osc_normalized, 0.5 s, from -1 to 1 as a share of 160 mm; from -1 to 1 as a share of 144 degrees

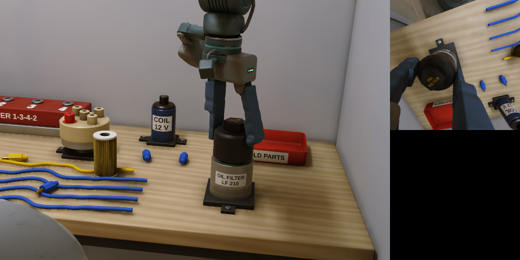R 618 -220 115, -1 -1 -100, 55 83 -1, 71. Camera -271 -270 429, 94 10 -33, 12 -99 4

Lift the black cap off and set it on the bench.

[-0.198, 0.012, 0.002, 0.003, 0.000, 0.374, -0.36]
